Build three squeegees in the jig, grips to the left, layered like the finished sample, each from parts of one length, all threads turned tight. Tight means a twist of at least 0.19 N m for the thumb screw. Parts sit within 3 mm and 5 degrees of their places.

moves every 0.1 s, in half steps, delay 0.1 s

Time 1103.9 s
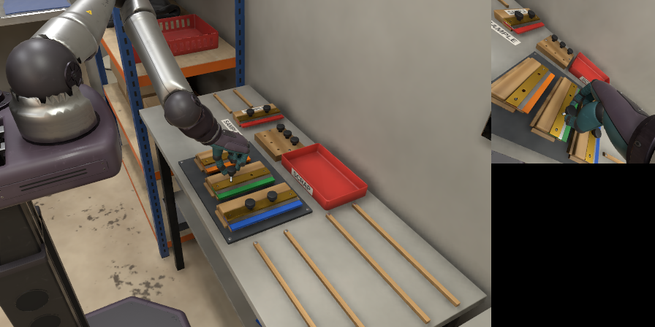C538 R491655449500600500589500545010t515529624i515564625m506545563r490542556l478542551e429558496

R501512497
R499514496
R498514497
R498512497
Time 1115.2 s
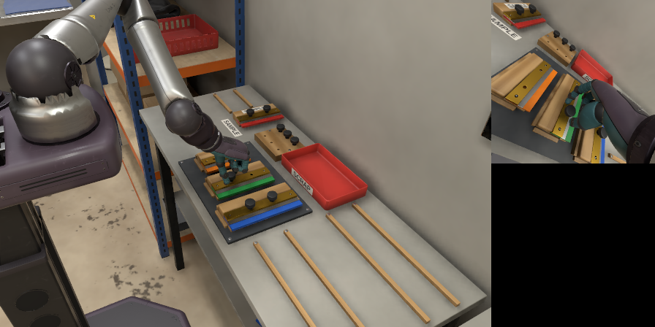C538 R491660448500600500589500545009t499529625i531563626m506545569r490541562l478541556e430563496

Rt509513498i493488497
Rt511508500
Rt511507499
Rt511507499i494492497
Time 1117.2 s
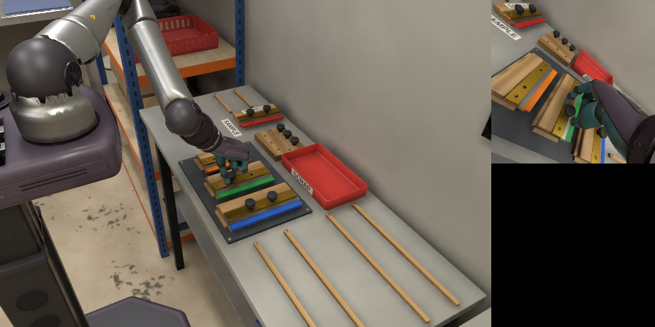C538 R491660448500600500589500545007t499531625i531561625m506545569r490541562l478541556e430563496

Rt510512499i493488497
Rt511507500i494491498
Rt511507499i495492497
Rt512507499i495492497
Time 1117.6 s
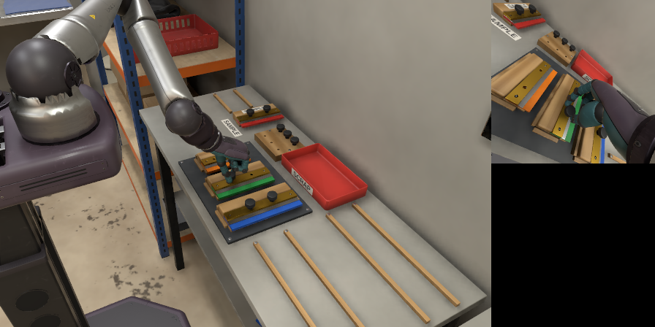C538 R491660448500600500589500545002t502534625i528558625m506545569r490541562l478541556e430562496

Rt512508498i494492496
Rt512509497i493491496
Rt513510497i493491496
Rt512511496i494490496
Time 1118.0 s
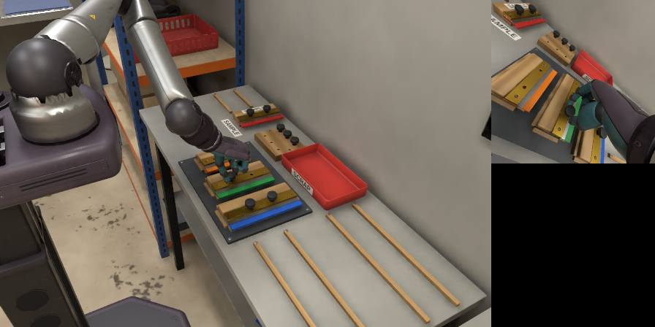C538 R491660448500600500589500545008t507531625i522562625m506545569r490541562l478541556e430563496

Rt511513496
Rt509514496
Rt504499500i498502500
Rt503496499i498505500
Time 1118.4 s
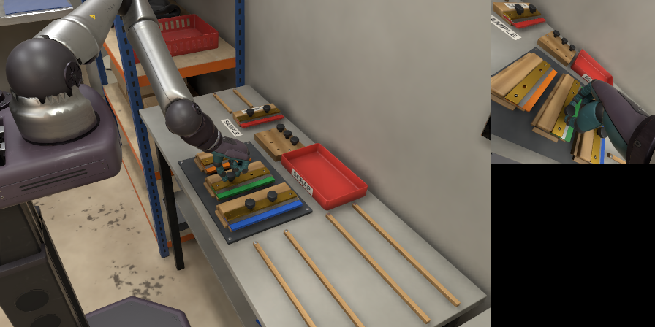C538 R491660448500600500589500545011t514528625i516563625m506545569r490541562l478541556e430563496

Rt502496500
Rt496498500i504503500
Rt488501500i511499500
Rt484506500i515495500
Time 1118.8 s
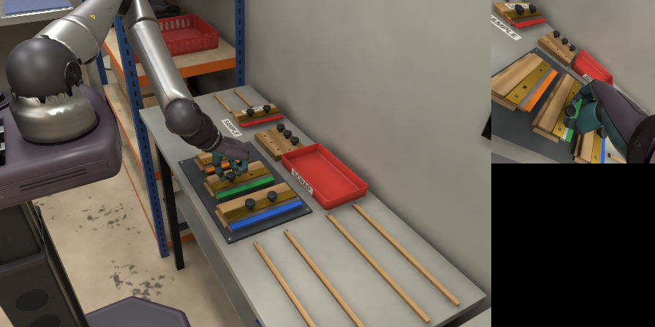C538 R491660449500600500589500545017t514524625i517568625m506545569r490541562l478541556e430563496

Rt486508500i513493500
Rt495509500i505492500
Rt504511499i497489498
Rt510513498i493487496
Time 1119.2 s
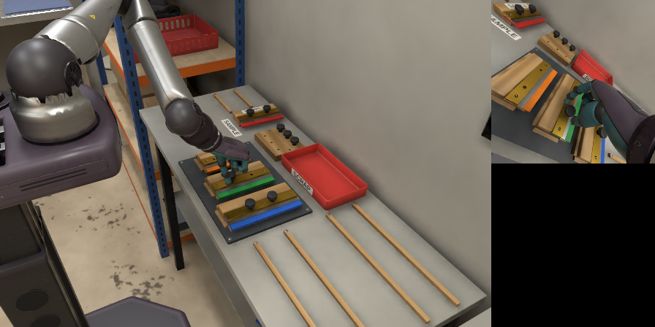C538 R491660448500600500589500545005t500533625i531560626m506545569r490541562l478541556e430563496

Rt511508499i494490497
Ri495492497
Rt511507499i494492497
Rt512508498i494492496
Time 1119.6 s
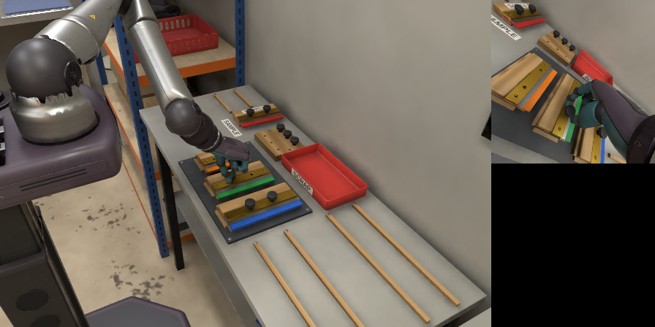C538 R491660448500600500589500545003t503534625i528558625m506545569r490541562l478541556e430563496

Rt512508497i493491496
Rt512510497i493491496
Rt512511496
Rt511513496i495489496
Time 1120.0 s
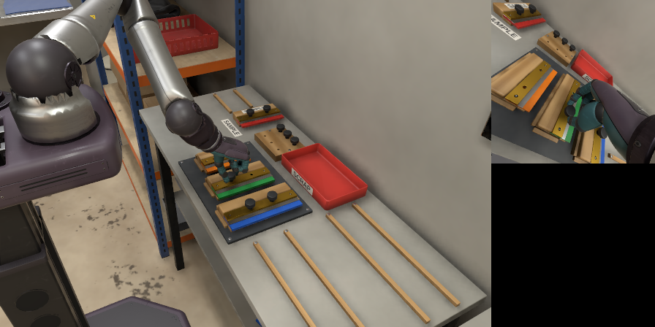C538 R491660448500600500589500545009t508529625i521562626m506545569r490541562l478541556e430563496

Rt510514496
Rt505500500i497501500
Rt504497500i499504500
Rt502496500i499505500
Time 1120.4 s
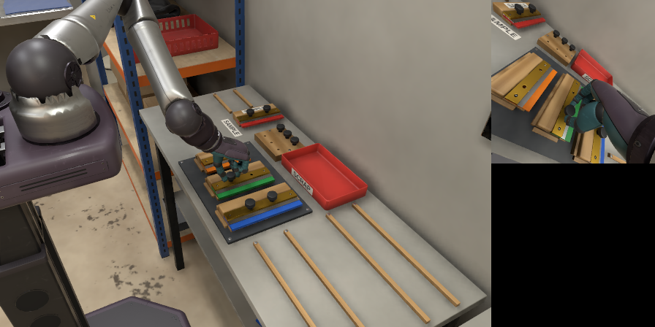C538 R491660448500600500589500545012t515528625i515564626m506545569r490541562l478541556e430563496

Rt499497500i502504500
Rt491500500i508501500
Rt485504500i514496500
Rt484508500i514493500
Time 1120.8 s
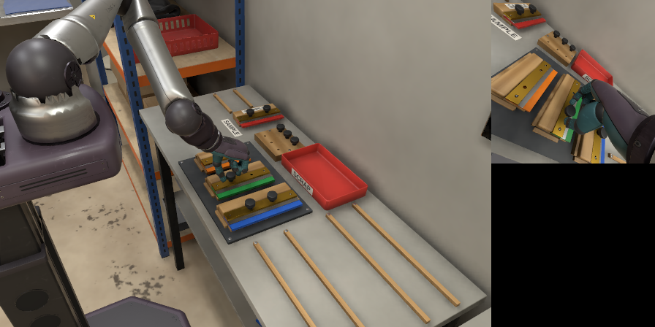C538 R491660449500600500589500545017t511525625i520568626m506545569r490541562l478541556e430563496

Rt491509499i508492499
Rt501511499i500490498
Rt509512498i494488497
Rt510511499i493488497
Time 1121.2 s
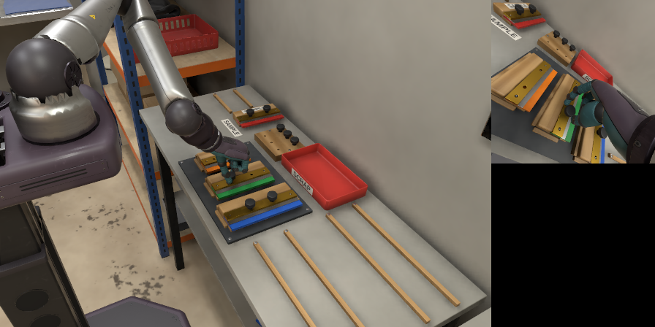C538 R491660448500600500589500545001t500535624i530558624m506545569r490541562l478541556e430563496

Rt511507500i494492498
Rt511507499
Rt512507498i494492496
Rt512508498i494492496
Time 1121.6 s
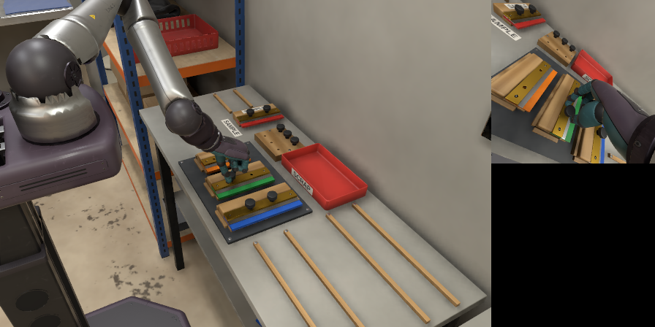C538 R491660448500600500589500545003t503533625i527559626m506545569r490541562l478541556e430562496

Rt513509497i494491496
Rt513511497i494490496
Rt512512496i494490496
Rt511513496i496489496
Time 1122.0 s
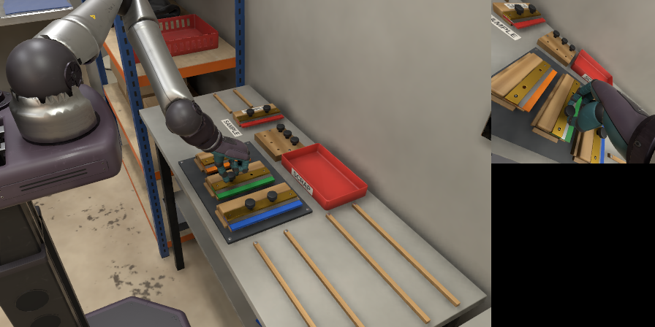C538 R491660448500600500589500545009t509529625i520562625m506545569r490541562l478541556e430563496

hold
Rt504499499i499502500
Rt503496499i499505500
Rt501496500i500505500
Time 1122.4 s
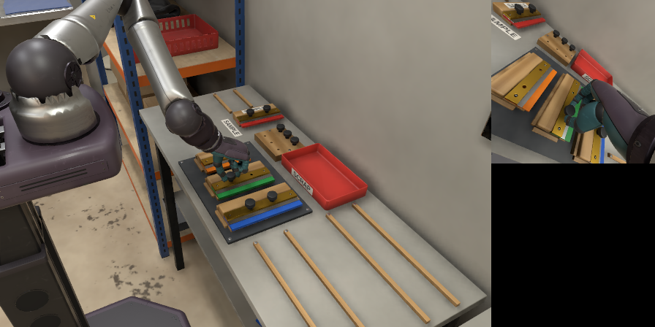C538 R491660448500600500589500545012t515527624i515564625m506545569r490541562l478541556e430563496

R499500498t494498500i505503500
Rt487502500i512498500
Rt484507500i515494500
Rt488508500i511492500
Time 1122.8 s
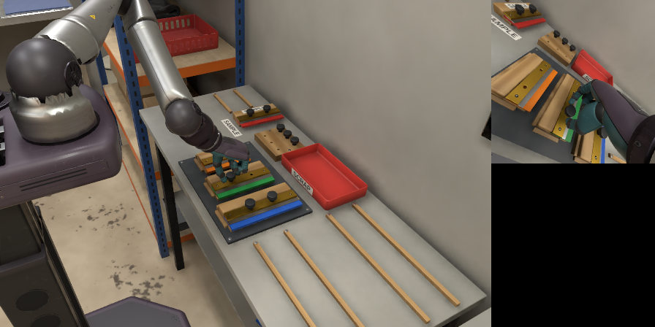C538 R491660449500600500589500545015t507526624i523567625m506545569r490541562l478541556e430563496

Rt497510500i503491499
Rt506512500i496489498
Rt510513499i493487497
Rt511508499i494491497
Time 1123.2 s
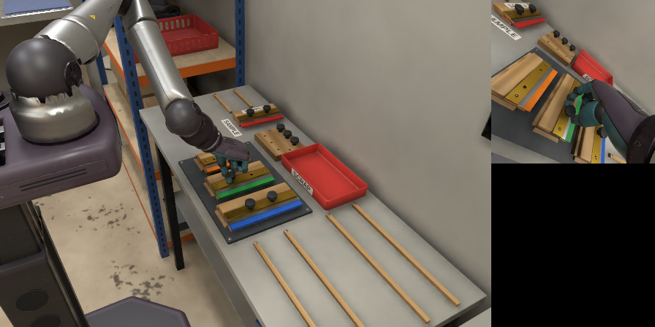C538 R491660448500600500589500545001t501535625i529558625m506545569r490541562l478541556e430563496

Rt511507499
Rt511507498i494492496
Rt512508498i494492496
Rt512509497i493491496
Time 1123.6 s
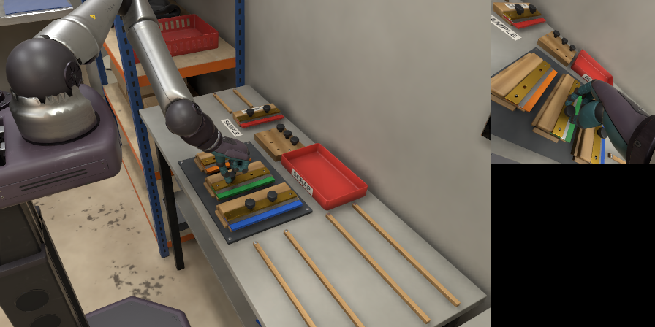C538 R491660448500600500589500545004t504533625i526560625m506545569r490541562l478541556e430563496

Rt513510497i494490496
Rt512511496i494490496
Rt511513496
Rt509514496
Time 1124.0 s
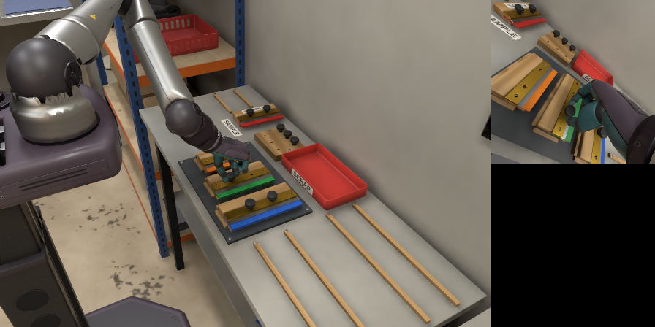C538 R491660448500600500589500545010t512529625i518563625m506545569r490541562l478541556e430563496

Rt504500500i498501500
Rt503497500i499504500
Rt502496500i499505500
Rt497497500i502503500
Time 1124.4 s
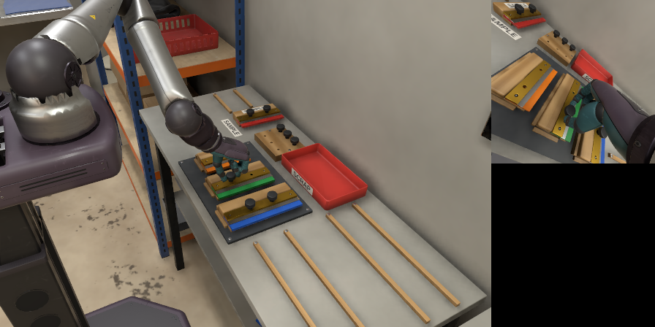C538 R491660448500600500589500545014t516526625i515566625m506545569r490541562l478541556e430563496

Rt489500500i509500500
Rt484505500i514495500
Rt485508500i514493500
Rt494509499i507492499
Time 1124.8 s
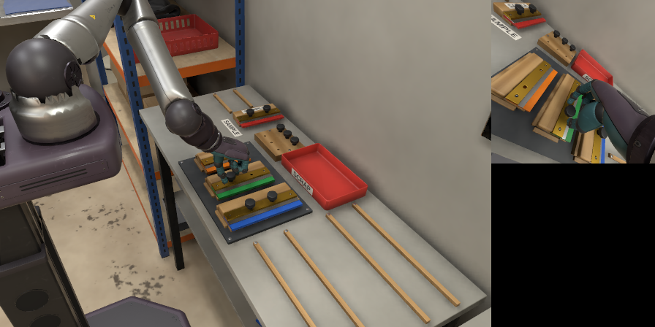C538 R491660449500600500589500545013t504527625i527565626m506545569r490541562l478541556e430563496

Rt503511499i499490498
Rt509513499i493487497
Rt511508500
Rt511507499
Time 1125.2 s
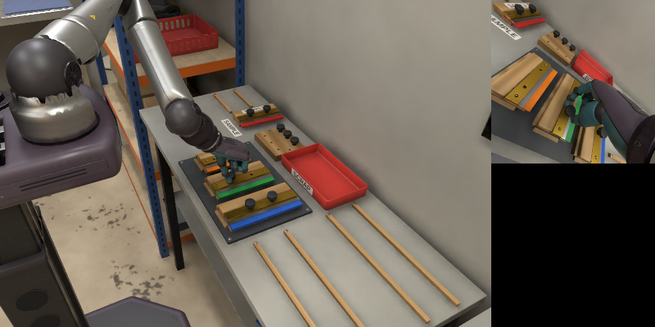C538 R491660448500600500589500545001t501535625i529557625m506545569r490541562l478541556e430563496

Ri494492497
Rt512508498i494492496
Rt512508498i493492496
Rt513510497i494491496
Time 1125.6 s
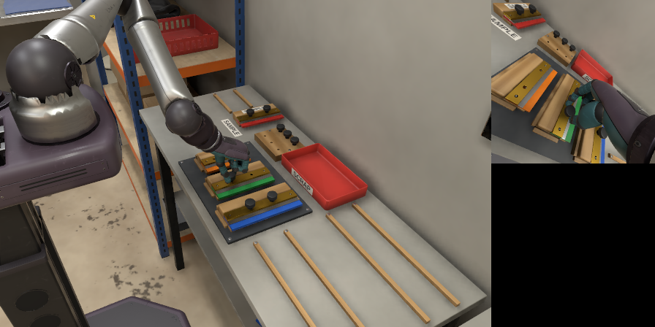C538 R491660449500600500589500545005t504532625i525560626m506545569r490541562l478541556e430563496

Rt513511496i494490496
Rt512512496i495489496
hold
Rt505500500i496501500
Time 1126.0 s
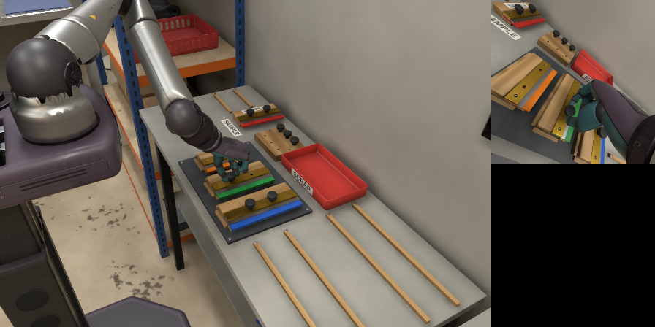C538 R491660448500600500589500545010t512529625i518563626m506545569r490541562l478541556e430563496

Rt504498500i498503500
Rt503496500i498505500
Rt500497499i501504499
Rt492499500i506502500
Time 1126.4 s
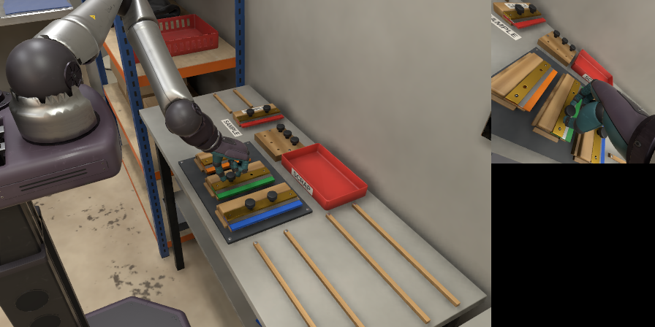C538 R491660448500600500589500545015t517525625i515567626m506545569r490541562l478541556e430563496

Rt486503500i513497500
Rt484507500i515493500
Rt490509500i510492500
Rt499510500i502491499
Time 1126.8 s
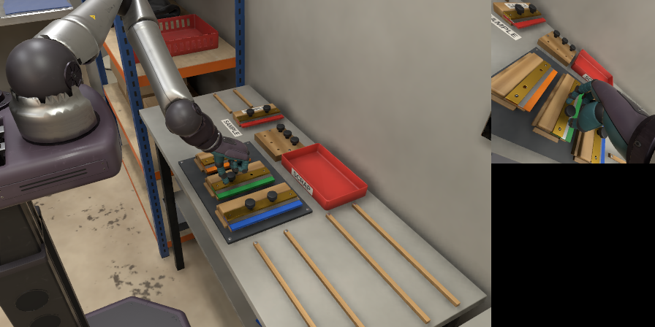C538 R491660448500600500589500545011t501528625i529564625m506545569r490541562l478541556e430563496

Rt507512499i495489498
Rt510513498i493487496
Rt511508499i494491497
Rt511507499
